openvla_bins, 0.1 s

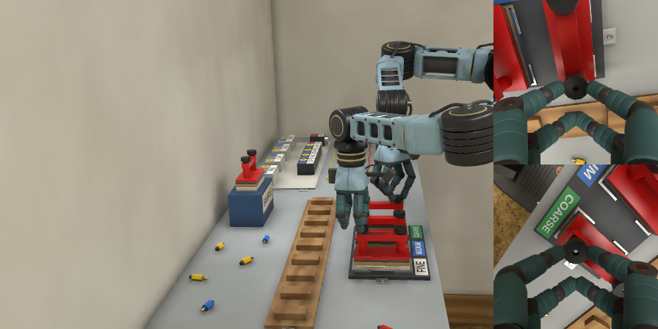R 356 70 1687, 6 97 24, -86 17 -48, 18, tips 19 -17 130, 19 18 130, -19 5 125, -19 -5 125. L 228 129 1484, 6 97 24, -33 25 -91, 19, tips 19 18 130, 19 -18 130, -19 -5 125, -19 5 126. Base. Camera 596, -6 -97 -24

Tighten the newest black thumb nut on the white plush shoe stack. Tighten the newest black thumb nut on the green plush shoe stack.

131 128 128 131 168 138 8 128 127 129 128 129 129 128 129 129 128 127 129 130 128 130 130 169 137 10 128 129 128 128 127 129 128 127 129 128 129 129 128 128 128
